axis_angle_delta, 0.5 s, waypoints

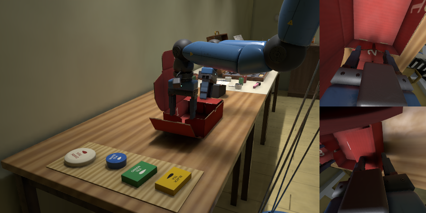R 463 -121 81, 0 41 -91, 0 -91 -41, 50. L 469 113 83, 1 0 -100, -100 1 -1, 68. Base. Camera 118 913 396, 46 -83 -31, -88 -48 -2

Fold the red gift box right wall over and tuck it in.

right position: 0.2 0.6 -0.5; rotation: -1.00 0.00 0.00 6.1; gripper: 5.0
left position: -0.2 0.1 -0.8; rotation: 0.15 0.98 0.10 0.5; gripper: 6.8
base: 0.0 0.0 0.0
